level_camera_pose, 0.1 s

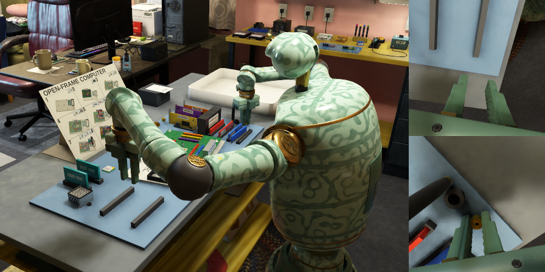R 191 748 1680, 1 100 0, 84 -1 54, 15. L -189 593 960, 1 100 0, 85 -1 -52, 26. Base. Camera 1595, 1 44 90, 100 -2 0
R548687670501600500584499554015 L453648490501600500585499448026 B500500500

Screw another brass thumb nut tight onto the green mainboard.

R548685670501600500584499554000
